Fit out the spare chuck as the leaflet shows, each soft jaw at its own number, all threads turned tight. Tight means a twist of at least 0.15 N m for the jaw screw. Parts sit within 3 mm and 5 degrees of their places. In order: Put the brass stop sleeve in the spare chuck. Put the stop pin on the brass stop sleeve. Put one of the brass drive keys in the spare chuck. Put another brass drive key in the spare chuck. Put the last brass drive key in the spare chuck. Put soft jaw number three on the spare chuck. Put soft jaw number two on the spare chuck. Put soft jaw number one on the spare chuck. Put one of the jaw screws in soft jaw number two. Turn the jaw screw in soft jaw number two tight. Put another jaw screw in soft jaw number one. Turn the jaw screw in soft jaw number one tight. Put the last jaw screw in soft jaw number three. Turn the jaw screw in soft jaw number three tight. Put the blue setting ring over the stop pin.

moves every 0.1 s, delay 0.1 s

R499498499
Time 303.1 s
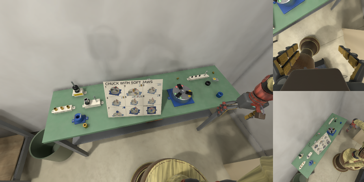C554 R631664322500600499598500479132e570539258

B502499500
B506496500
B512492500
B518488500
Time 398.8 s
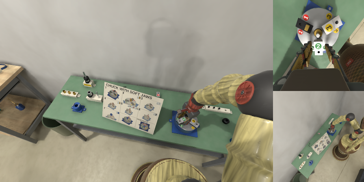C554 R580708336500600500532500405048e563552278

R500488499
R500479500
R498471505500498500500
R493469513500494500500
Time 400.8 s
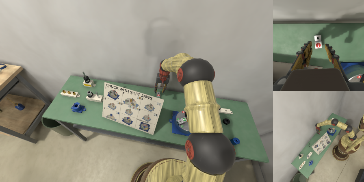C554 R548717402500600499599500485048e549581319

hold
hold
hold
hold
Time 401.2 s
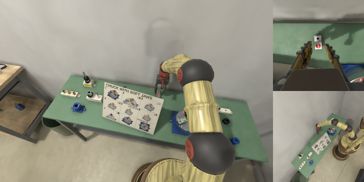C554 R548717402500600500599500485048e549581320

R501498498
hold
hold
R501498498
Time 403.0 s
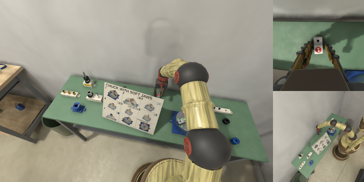C554 R548728401500600500599500486048e549587323

R501499499500500500470
hold
hold
hold
hold
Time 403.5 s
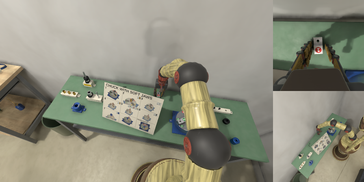C554 R548728401500600500599500486045e549587323

hold
hold
hold
hold
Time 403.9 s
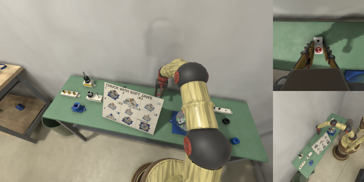C554 R548728401500600500599500486029e549587323

hold
R501492499
R501482498
R503467496
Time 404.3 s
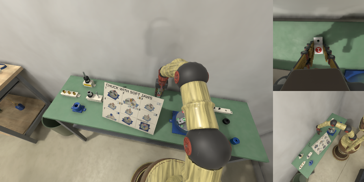C554 R548726401500600500599500486029e549585322

R508453490
R516447481500501500500
R526450470
R536462459499502500500
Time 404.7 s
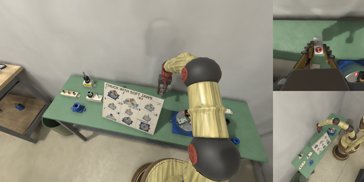C554 R553708395500600501599500485029e552571312

R542473453
R545485449499502500500
R546493448499502499500
R546498447499502499500
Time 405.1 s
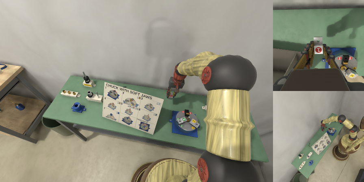C554 R570701377499600501598501483029e559560298

R546500448
R545501449499501500500
R543503451499501499500
R535505460499502499500
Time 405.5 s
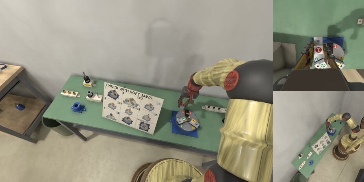C554 R587701357499600501598501481029e566555287

R524509471
R513509484
hold
hold
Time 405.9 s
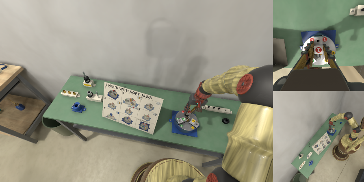C554 R593705350500600500598500480029e569556285

hold
R500498498
hold
hold
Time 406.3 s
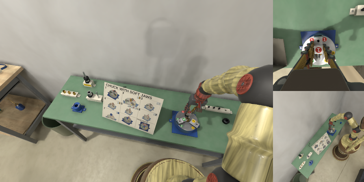C554 R593705350500600500598500480029e569555285

R500500499
R500502499
R499503499
R499502498
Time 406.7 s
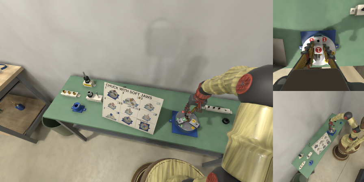C554 R593706350500600500598500480029e569556286

R499501498
R500500498
R500501499
R501502499
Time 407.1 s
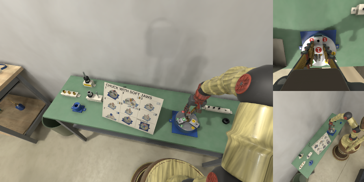C554 R593707350500600500598500480029e569556286

R501504499
R501504499
R500503499
hold
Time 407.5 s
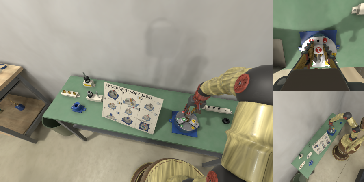C554 R593708350500600500598500480029e570557288

hold
R500498499
hold
hold
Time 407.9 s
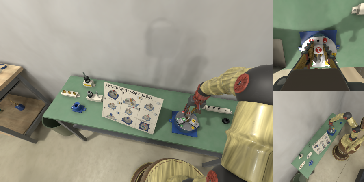C554 R593708350500600500598500480029e569557287

hold
R500499499500500500510
R500499499500500500507
hold
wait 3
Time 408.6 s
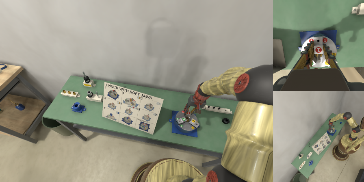C554 R593709350500600500598500480035e569557288

R500495499
R500489499
R502482499
R507479501500501500500
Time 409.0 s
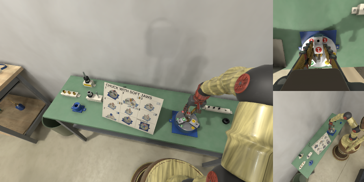C554 R593706350500600500598500480036e569556285

R517480505500503500500
R533484512500507500500
R547488517500510500500
R555494520500514500500
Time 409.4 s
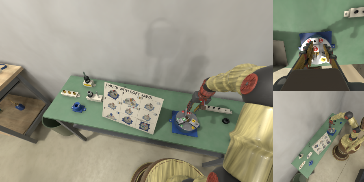C554 R602699353500600500597500474036e574556287

R558496522500516500500
R558499521500517500500
R558503521500517499500
R556511520500517499500
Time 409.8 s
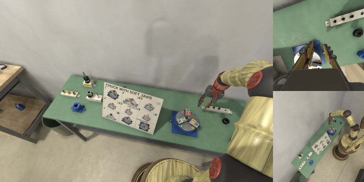C554 R625699362499600500589501453036e585563293

R551520519501515499500
R539530515501513499500
R526535509501510499500
R511531504500506499500
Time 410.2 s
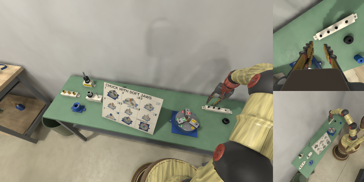C554 R643708369499600499577501437036e596576301

R502521501
R498509499
R498502498501500499500
hold
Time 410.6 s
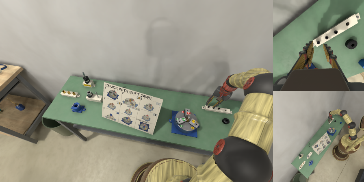C554 R645716369499600499575500434036e598580303

hold
hold
hold
R497498500
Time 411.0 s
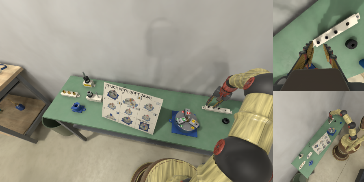C554 R645716370499600500575500434036e598580303

R496498500
hold
hold
hold
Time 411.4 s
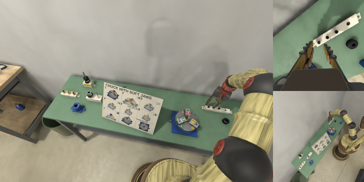C554 R645716370499600500575500434036e598580303

R498506499500500499489
R498515498
R498519497
R500515499
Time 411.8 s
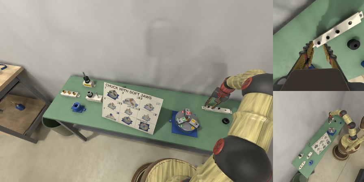C554 R644722370500600500575500434035e598583305

R500507499
hold
hold
R498498499
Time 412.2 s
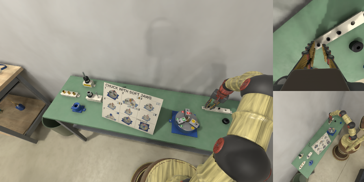C554 R645724369500600500575500434025e599584305

hold
hold
hold
hold
hold
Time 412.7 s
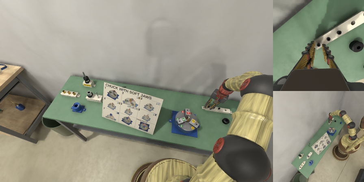C554 R645724369500600500575500434025e599584305

hold
hold
R499498499
hold
hold
R499498499500500500474
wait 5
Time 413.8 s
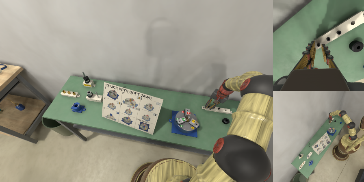C554 R645724369500600500575500434015e599584305

hold
hold
hold
hold
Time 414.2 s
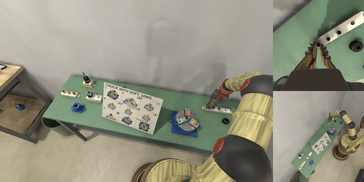C554 R645724370500600500575500434011e599584305

R498495499
R498490499
R499485499
R499483499
R498478498
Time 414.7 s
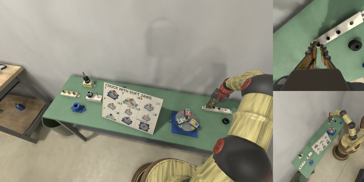C554 R644721369500600500575500434011e598581304

R497468498
R492456496
R485445492500499500500
R474443486
